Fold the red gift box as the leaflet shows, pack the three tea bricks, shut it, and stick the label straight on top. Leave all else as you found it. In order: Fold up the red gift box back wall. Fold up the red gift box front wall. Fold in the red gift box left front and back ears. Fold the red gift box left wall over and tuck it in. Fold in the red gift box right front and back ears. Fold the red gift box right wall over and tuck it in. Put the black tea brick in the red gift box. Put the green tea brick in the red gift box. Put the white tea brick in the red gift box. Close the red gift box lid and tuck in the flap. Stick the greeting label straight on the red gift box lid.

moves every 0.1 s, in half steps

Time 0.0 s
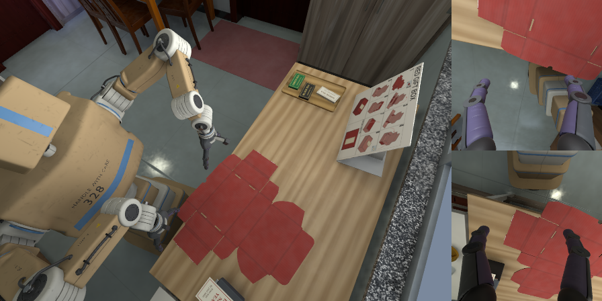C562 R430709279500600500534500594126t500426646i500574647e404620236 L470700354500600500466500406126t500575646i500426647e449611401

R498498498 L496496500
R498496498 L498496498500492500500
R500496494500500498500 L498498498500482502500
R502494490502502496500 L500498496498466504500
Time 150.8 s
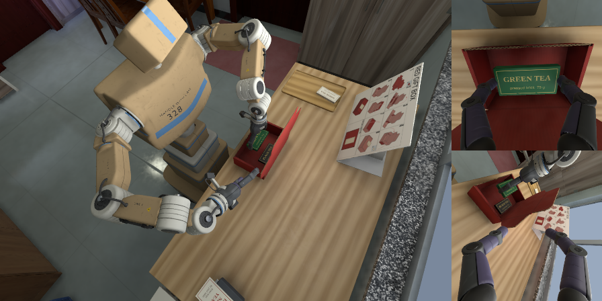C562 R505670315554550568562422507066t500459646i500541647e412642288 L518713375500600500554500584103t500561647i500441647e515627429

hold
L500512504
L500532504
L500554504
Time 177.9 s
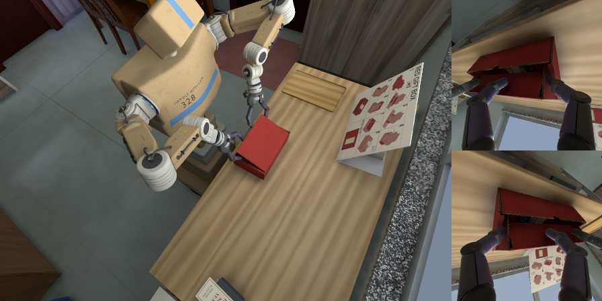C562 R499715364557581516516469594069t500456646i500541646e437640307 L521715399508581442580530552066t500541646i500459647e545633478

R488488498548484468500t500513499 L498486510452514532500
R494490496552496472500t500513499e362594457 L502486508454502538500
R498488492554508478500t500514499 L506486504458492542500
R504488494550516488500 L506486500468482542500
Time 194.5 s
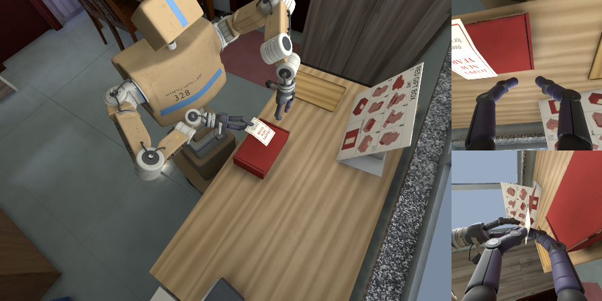C562 R510691379597523495478597508000t500495645i500506646e421664327 L545689389507600494563500578029t500523646i500477646e535612448

hold
hold
R500518500 L494504492
R506538498502500502500 L488512482
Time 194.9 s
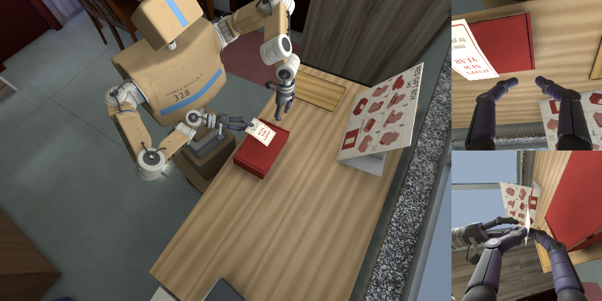C562 R510694379597523495477597508000t500495645i500506646e421665327 L545689388507600494563500578029t500523646i500477646e535612447

R512554494504500502500 L482524468
R514560492504500502500 L478532456
R510560494506498504500 L474540446
R506550496506498508500 L470544442500500500500
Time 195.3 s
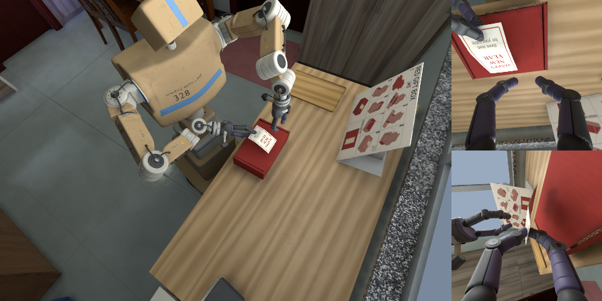C562 R513706377597526497475596512000t500495645i500506646e420672329 L540697378507600495563500578029t500523646i500477646e531617438

R502540500510500514500 L468552444
R500532504514500522500e502462492 L468556450
R498526504520498532500e512426492 L472554464
R498522502524498538500e516422498 L478548476
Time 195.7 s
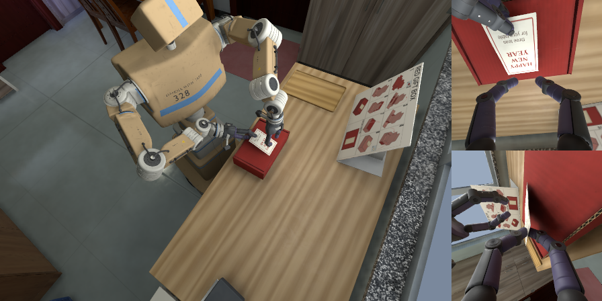C562 R514713377591541501460589522000t500495645i500506646e421666328 L534708368507600495563500578030t500523646i500477646e524626427

R496520498524502540500t500524485i500462472e514446500 L484540486
R496516498520502536500e516462506 L488528490
R496512498514500524500 L490518496
R498504502506500512500
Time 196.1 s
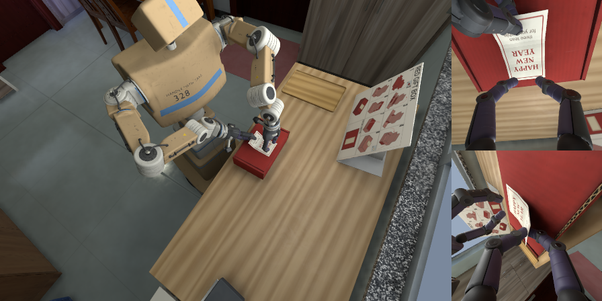C562 R513717377582557507444576533000t500495645i500505646e423658328 L532714366507600495563500578030t500523646i500477646e522631424

hold
R498496502
hold
hold
hold
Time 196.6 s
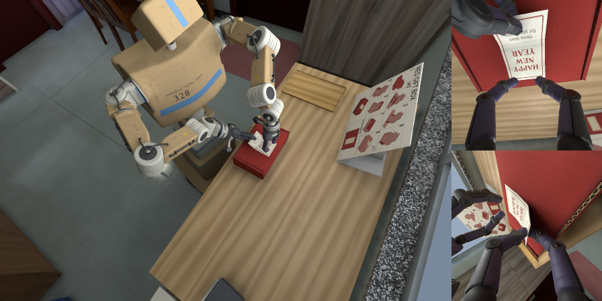C562 R513717377581558507443575533000t500495645i500505646e424657328 L532714366507600494563500578030t500523646i500477646e523631424

L500498506
R500498504
hold
hold
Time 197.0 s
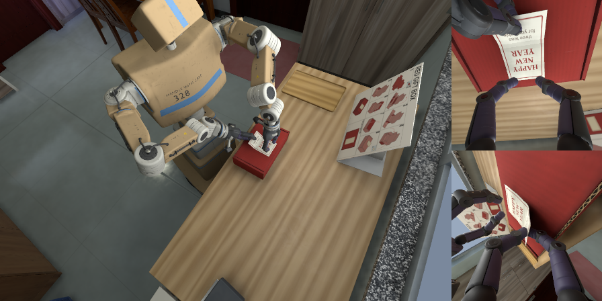C562 R513717377581558507443575533000t500495645i500505646e424657328 L533714366507600494563500578030t500523646i500477646e523631424

R498496502
L498508504
L498518504
L500522504
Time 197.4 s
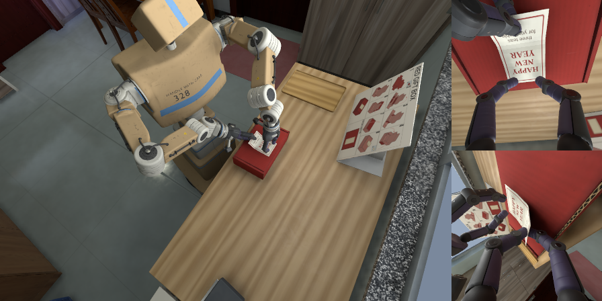C562 R513717377581558507443575533000t500495645i500505646e424657328 L532717367507600495563500578030t500523646i500477646e524632424

L500518502
L498514502
R500496502500500502500t500518490i500470481 L498512502
R502496500502500504500t500506497i500489495
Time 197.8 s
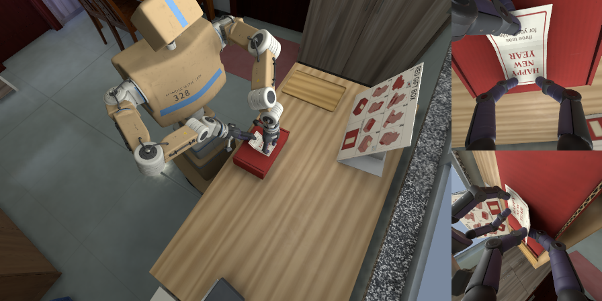C562 R513716377581559507442575533000t500495645i500505646e424657328 L533719366507600495563500578030t500523646i500477646e524634424

R504494500506500508500t500499500i500501500
R506494498508500514500t500497500i500503500
R506492498510500516500t500495500i500505500 Li500499501
R506494498510500514500t500491500i500508500
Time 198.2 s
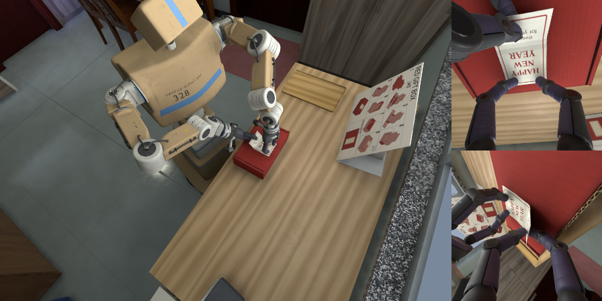C562 R514716377575565511436568537002t500491645i500509646e425654329 L533719366507600495563500578030t500523646i500477646e523634423

R504496500508500514500t500493501i500509501 Lt500501501
R498496502508500514500i500508501
R494496506510500514500i500507501
R490498508510500514500
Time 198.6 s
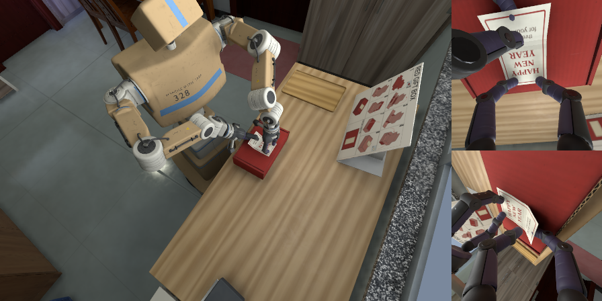C562 R514716377569571515430558541016t500485646i500517647e427651330 L533719366507600495563500578030t500523646i500478646e523634423

R488496512510500516500
R484496514510498516500i500502499 Li500498502
R482494514510498516500
R484496512510500516500i500502499 L500510504
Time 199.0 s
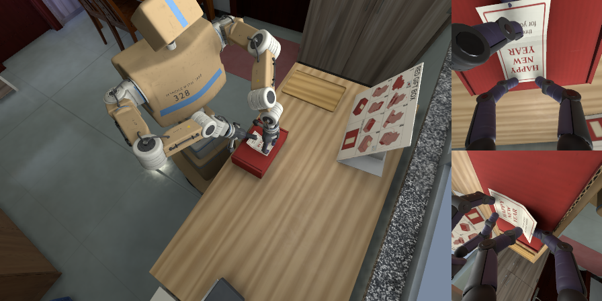C562 R512716378561577520425548545014t500485646i500515646e427649331 L532719366507600495563500578029t500523646i500478646e524634424

R486496512510500514500
R490496510506498508500i500503500
R492494508502498504500 Li500497502
Ri500505501 Lt500502502
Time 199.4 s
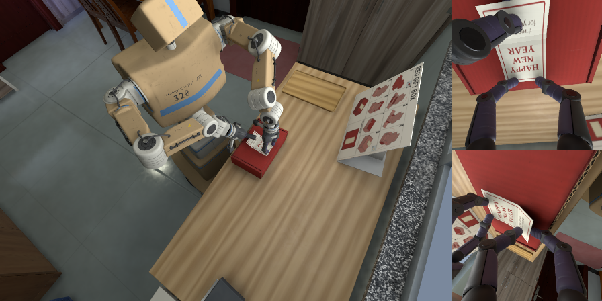C562 R510717379556579523422542546014t500485646i500515646e428649331 L532719366507600494563500578029t500523646i500478646e524634424

Ri500503501
R498496500i500499500 Lt500503501
R492494500i500498500 L498508504i500497501
R480488502 L494506508
